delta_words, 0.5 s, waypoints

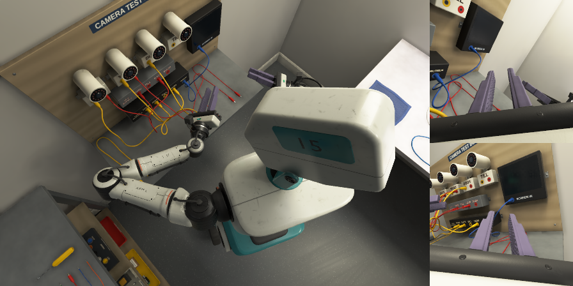R 202 888 668, -94 -17 30, 22 36 90, 29. L 23 819 523, 24 7 97, 80 -58 -15, 27. Base. Camera 1038, 4 94 34, 100 -4 0

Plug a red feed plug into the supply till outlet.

R left 8 down 8 near 20 tipaway 14 ccw 19 tipright 7 L right 4 up 24 near 46 tipaway 1 cw 21 tipright 1 B500500500
